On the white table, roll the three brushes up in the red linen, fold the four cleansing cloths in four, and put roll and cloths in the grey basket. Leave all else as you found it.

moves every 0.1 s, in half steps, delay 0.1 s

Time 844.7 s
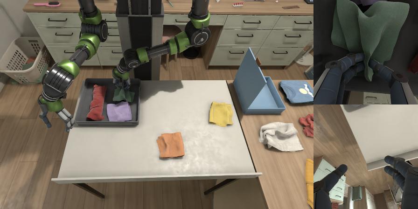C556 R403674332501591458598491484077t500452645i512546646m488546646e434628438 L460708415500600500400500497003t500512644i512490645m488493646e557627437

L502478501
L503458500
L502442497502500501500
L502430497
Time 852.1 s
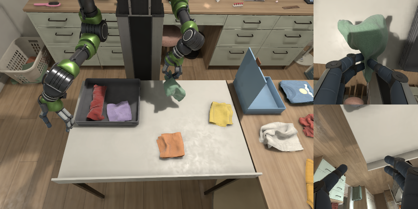C556 R403674332501591458598491484077t500452645i512546646m488546646e434628438 L529675408500600496400500497002t500511644i512491646m488493646e532605494

L502558507504500501500
L502558497504500501500
L501554480
L500546464503500500500
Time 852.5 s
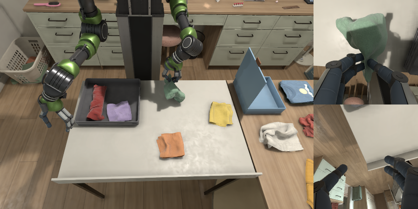C556 R403674333501591458598491484077t500452645i512546646m488546646e434628438 L529683409500600499400500497002t500511644i512491646m488493646e532607493

L498540455
L497538449
L497538449
L496538451
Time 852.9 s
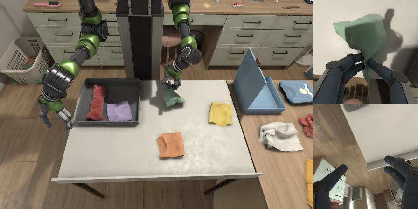C556 R403674332501591458598491484077t500452645i512546646m488546646e434628438 L529691400500600500400500497002t500511644i512491646m488493646e537614484

L496538451
L496540451
L498542455500500500500
L498544458
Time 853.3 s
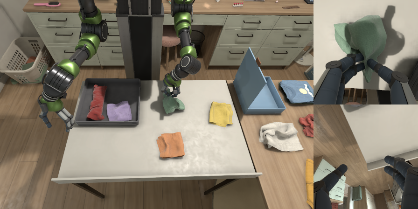C556 R403674332501591458598491484077t500452645i512546646m488546646e434628438 L528697393500600500400500497002t500511644i512491646m488493646e539617478

L499546466
L498544473
L499538482
L500528487
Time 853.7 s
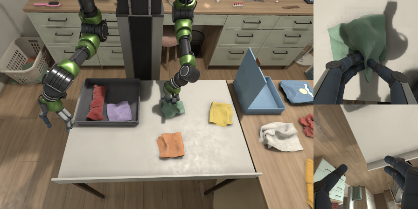C556 R403674332501591458598491484077t500452645i512546646m488546646e434628438 L528704387500600500400500497002t500511644i512491645m488493646e540621470

L499516494
hold
hold
hold
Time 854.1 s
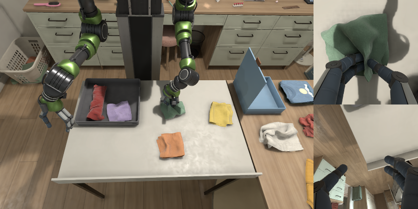C556 R403674332501591458598491484077t500452645i512546646m488546646e434628438 L528707386500600500400500497002t500511644i512491646m488493646e541622468

L502498501500498500500
L504494498500494500500
L505490497500490500500
L509488495500486500500
L509488495500484500500
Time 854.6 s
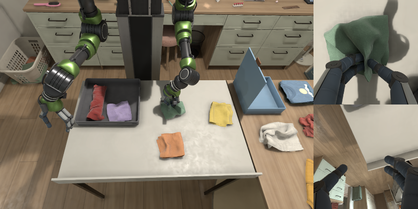C556 R403674332501591458598491484077t500452645i512546646m488546646e434628438 L529706386500600500400500493002t500511644i512491646m488493646e540622468

L512488494500480500500
L512494497500478500500
L511502499500478500500
L509508502500480500500
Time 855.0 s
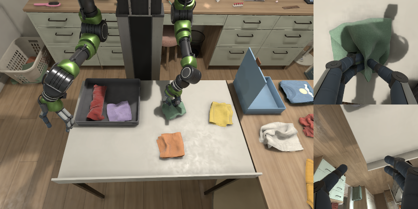C556 R403674332501591458598491484077t500452645i512546646m488546646e434628438 L530704385500600500401500483002t500511644i512491646m488493646e539621469

L508512503500484500500
L505512504500488500500
L503508502500492500500
hold
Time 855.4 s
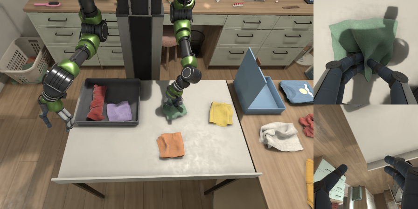C556 R403674332501591458598491484077t500452645i512546646m488546646e434628438 L532706385500600501403500474002t500511644i512491645m488493646e538621469

L500502503
L500502503
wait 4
L499504502
L499508502497500500500
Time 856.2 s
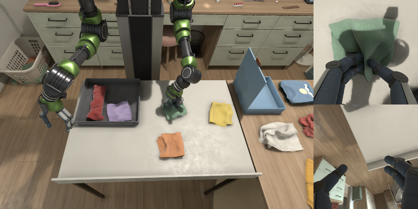C556 R403674332501591458598491484077t500452645i512546646m488546646e434628438 L532707385500600501404500473002t500511644i512491645m488493646e538621470

L500510500
hold
L500502500
hold
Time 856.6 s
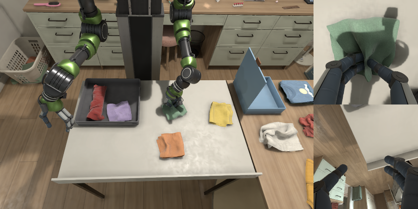C556 R403674332501591458598491484077t500452645i512546646m488546646e434628438 L532708385500600499404500473002t500511644i512491645m488493647e538621470

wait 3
Lt500491497i500505498m500509496
Lt500506501i500491501m500493500
Lt500523502i500479502m500477501
Lt500526502i500472501m500472500
Lt500524501i500477500m500476500
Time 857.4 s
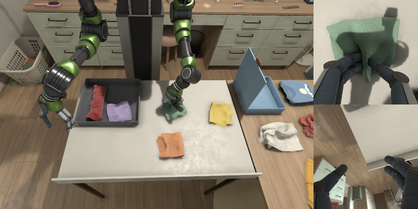C556 R403674332501591458598491484077t500452645i512546646m488546646e434628438 L531708385500600499404500473025t500523646i512479647m488481647e538621470

Lm500485499
Lt500506499
Li500498500
hold
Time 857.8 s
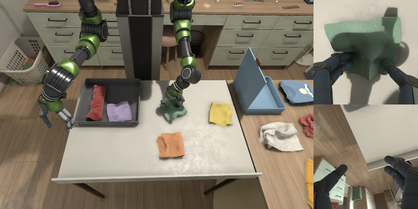C556 R403674332501591458598491484077t500452645i512546646m488546646e434628438 L531708385500600499404500473062t500540645i512461647m488462647e538621470

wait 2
L500502503
hold
L500504503
hold
L500502500
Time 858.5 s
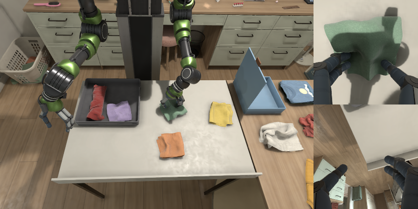C556 R403674332501591458598491484077t500452645i512546646m488546646e434628438 L532708385500600499404500473062t500540645i512461647m488461647e538621470

L500502500
hold
L502502501
L502502501
